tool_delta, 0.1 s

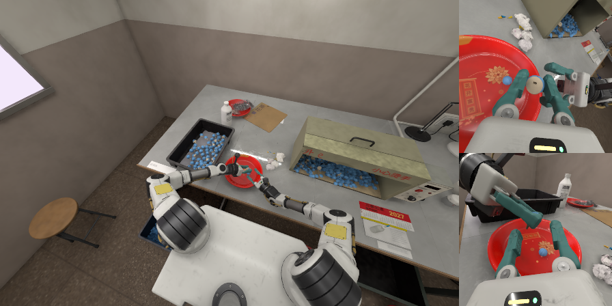R 139 811 454, -61 -1 80, 75 -36 56, 46. L 111 801 482, 85 44 27, 43 -30 -85, 22. Camera 1676, 0 80 60, 100 0 0

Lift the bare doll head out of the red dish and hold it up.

R505499507511489510500 L500500500500500500478
